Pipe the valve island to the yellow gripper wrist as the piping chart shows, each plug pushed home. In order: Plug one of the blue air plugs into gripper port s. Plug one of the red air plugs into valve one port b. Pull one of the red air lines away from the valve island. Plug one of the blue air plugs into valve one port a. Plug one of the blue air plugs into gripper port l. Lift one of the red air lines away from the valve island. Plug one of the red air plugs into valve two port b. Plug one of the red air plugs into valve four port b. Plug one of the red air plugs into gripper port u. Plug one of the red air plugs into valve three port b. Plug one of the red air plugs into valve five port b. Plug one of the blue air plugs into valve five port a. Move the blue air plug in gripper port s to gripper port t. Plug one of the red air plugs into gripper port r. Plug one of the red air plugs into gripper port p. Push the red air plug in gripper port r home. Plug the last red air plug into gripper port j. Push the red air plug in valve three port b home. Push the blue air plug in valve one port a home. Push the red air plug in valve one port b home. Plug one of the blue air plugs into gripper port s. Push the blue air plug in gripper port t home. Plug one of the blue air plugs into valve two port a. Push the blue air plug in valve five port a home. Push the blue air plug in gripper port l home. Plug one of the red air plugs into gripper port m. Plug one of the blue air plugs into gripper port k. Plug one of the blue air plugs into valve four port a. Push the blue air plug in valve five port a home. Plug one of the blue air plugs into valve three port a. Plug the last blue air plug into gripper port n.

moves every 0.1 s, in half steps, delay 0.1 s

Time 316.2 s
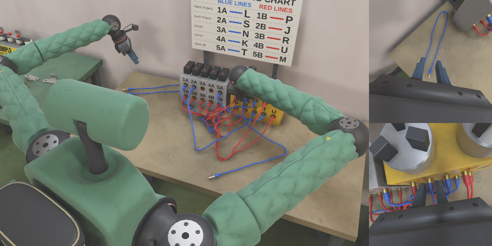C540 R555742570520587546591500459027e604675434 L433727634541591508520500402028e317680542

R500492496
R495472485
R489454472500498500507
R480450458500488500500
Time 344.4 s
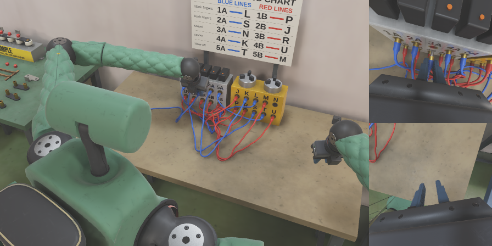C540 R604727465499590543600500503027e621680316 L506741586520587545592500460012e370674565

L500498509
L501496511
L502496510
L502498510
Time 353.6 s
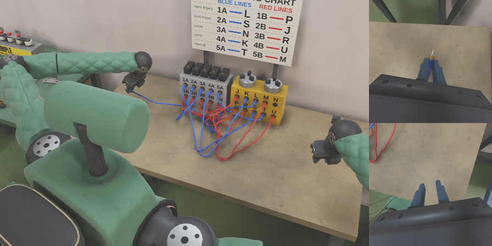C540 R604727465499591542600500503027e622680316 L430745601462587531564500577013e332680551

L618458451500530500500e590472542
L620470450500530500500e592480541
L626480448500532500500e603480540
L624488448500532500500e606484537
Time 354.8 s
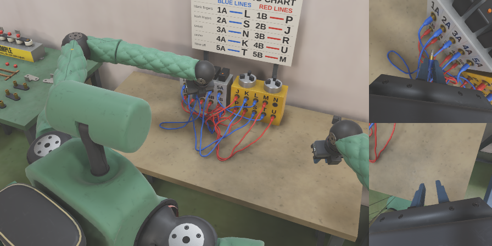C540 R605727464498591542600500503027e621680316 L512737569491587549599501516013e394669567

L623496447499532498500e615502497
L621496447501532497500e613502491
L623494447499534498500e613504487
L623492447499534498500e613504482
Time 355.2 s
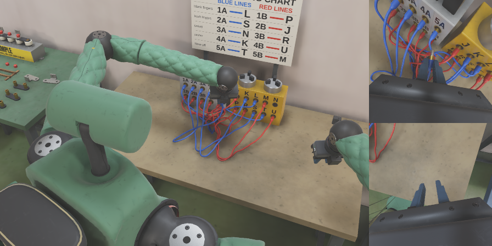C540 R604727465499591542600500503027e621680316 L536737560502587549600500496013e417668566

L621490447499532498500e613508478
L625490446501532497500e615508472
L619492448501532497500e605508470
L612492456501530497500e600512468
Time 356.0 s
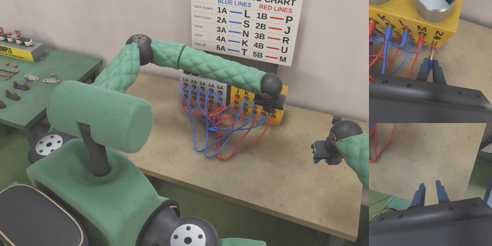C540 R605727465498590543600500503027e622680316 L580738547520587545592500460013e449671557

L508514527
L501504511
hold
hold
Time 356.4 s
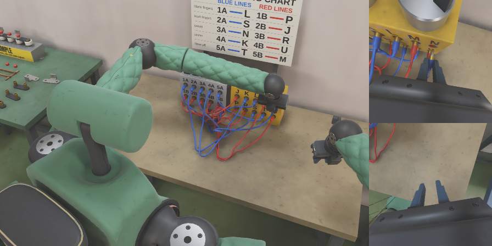C540 R604727464499590543600500503027e621680316 L583741551520587545592500460013e450673557

hold
hold
hold
hold
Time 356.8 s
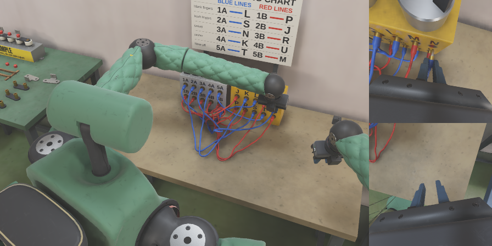C540 R604727465498590543600500503027e622680316 L583741551520587545592500460013e450673557

L496498500
L494498501
L494496501
hold
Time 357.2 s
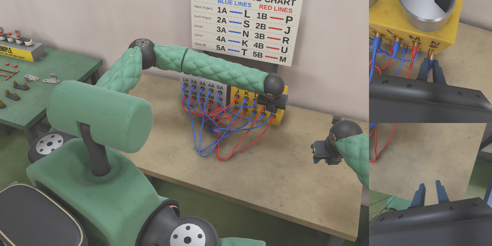C540 R604727465498590543600500503027e622680316 L582741552520587545592500460013e449673558

hold
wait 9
L497498504498500501500
L499498507
L500496509498502501500
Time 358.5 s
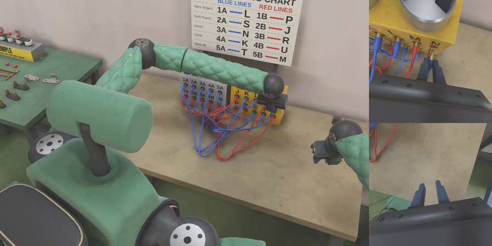C540 R604727464499590543600500503027e622680316 L582741552520587544592500460013e449674558

L502496508
L502496508
L502496508
L502496508
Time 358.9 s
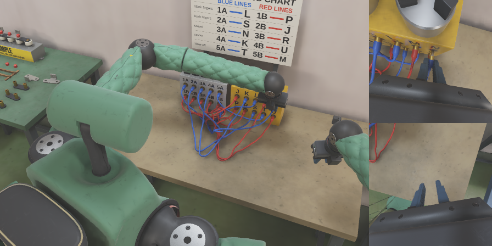C540 R604727465499590543600500503027e622680316 L583741554520588544591500459013e449674557

L501496511e514502493
L501496511
L501498513
L501496513
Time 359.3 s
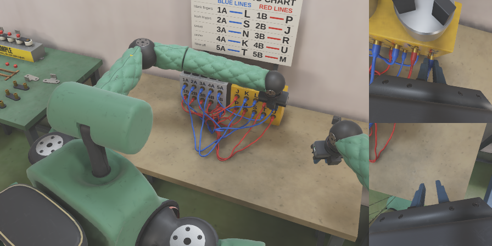C540 R604727464499590543600500503027e622680316 L584741556519588543591500459013e450673557

L501498513
L502498514
L503498516
L502498514
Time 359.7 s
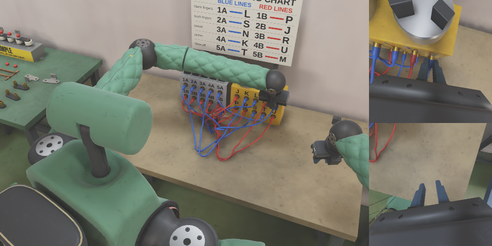C540 R604727464499590543600500503027e622680316 L584741557519588543591500459013e450674557

hold
hold
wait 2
L497496504
L495496498
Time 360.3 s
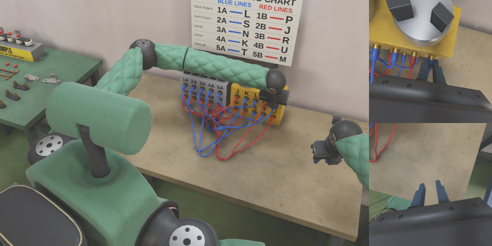C540 R604727464499590543600500503027e622680316 L584741557519588543591500459013e450674557

hold
hold
L496496497
hold
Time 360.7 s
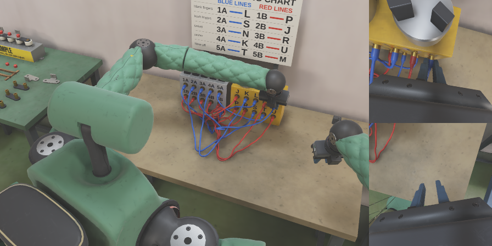C540 R605727465498591543600500503027e622680316 L584741557520588544591500459013e450674557

L496496497500498500515
hold
L495496498500500500500
hold
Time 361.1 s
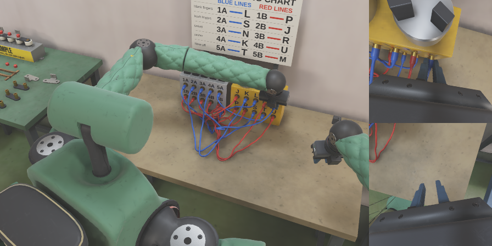C540 R604727465498590543600500503027e622680316 L584741557519588544591500459028e450673557

L496492497
L492476488
L486456480
L469438486500504500500e482472504
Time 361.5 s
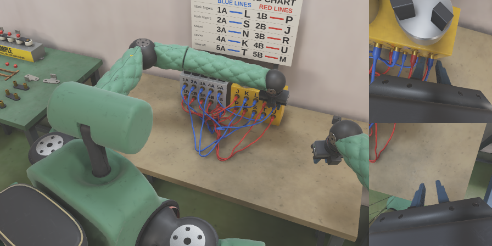C540 R605727465498590543600500503027e621680316 L583738555519588544591500459028e449671557

L449432500500508500500e461468512
L423432525498512501500e429474522
L402440546498516501500e401486529
L391444560498518501500e389490528
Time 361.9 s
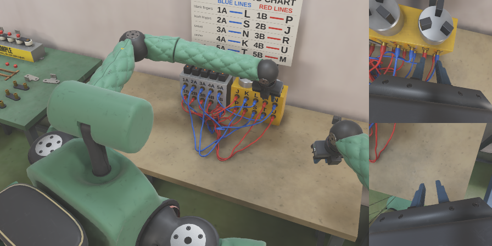C540 R604727464498590543600500503027e622680316 L572725557522588542588500453028e432664562

L391450560498520501500e385496523
L390458563498520501500e381500519
L388468562498520501500e382508513
L384478563498520501500e378514509
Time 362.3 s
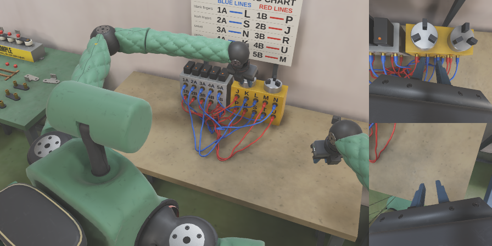C540 R604727465499590543600500503027e621680316 L549716570528588538581500441028e404663566

L382486564499520503500e380520503
L383492566499520503500e388520497
L383496566498522501500e386526492
L383496566498522501500e390530488
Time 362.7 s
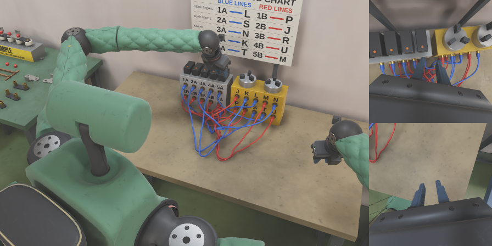C540 R604727465499590543600500503027e621680316 L525714584532589533571500429028e377666565

L382498564498520501500e397524482
L382498564498520501500
L384498563499520503500
L382498564501522502500
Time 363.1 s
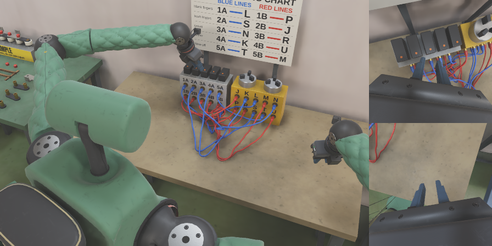C540 R604727465499590543600500503027e621680316 L500714597536589526559500419028e353672560

L382498564500522500500e420524471
L380502565498520501500e426520470
L382504564499520503500e435516471
L384514563499520503500e443518472
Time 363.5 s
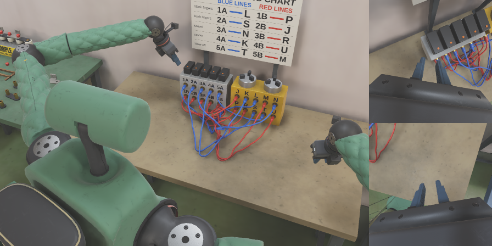C540 R604727465499590543600500503027e621680316 L476714611539590520546500411028e335676552

L388520562501520502500e453522476
L388528562501520502500e455518475
L387534560501520502500
L397534553499520503500
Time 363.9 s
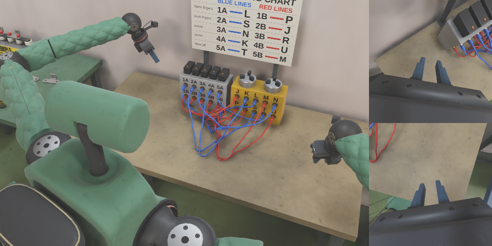C540 R604727465499591542600500503027e621680316 L452720624541590514532500405028e323680545

L409532547499516503500
L433522536500512500500
L452514525500508500500
L480504509
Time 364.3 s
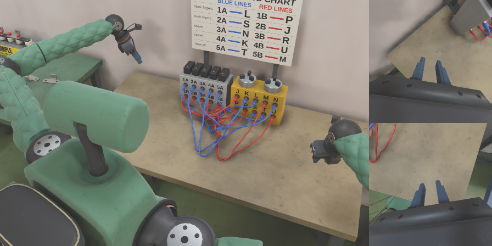C540 R604727465499591542600500503027e621680316 L434726634542590509521500402028e318683543

L494498501
hold
hold
hold
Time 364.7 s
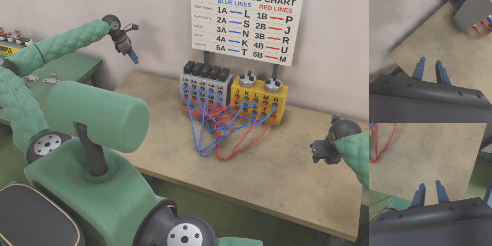C540 R604727465499591542600500503027e621680316 L433727635542591508520500402028e318683542

hold
hold
L504496494
hold
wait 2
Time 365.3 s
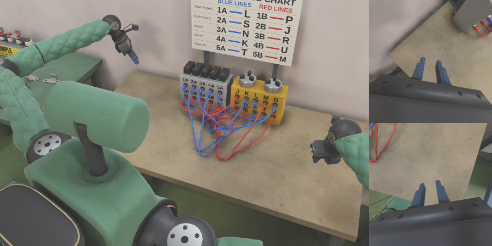C540 R604727465499591542600500503027e622680316 L433727634542591508521500402028e318683542

hold
hold
hold
hold
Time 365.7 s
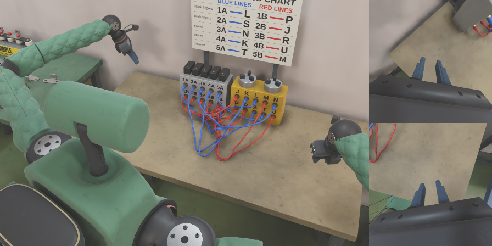C540 R604727465499591542600500503027e622680316 L433727634542591508521500402028e318683542

hold
hold
hold
hold
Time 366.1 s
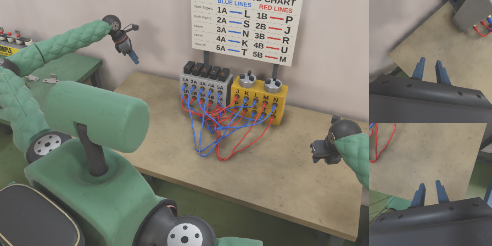C540 R604727465499591542600500503027e622680316 L433727634542591508521500402028e318683542

done
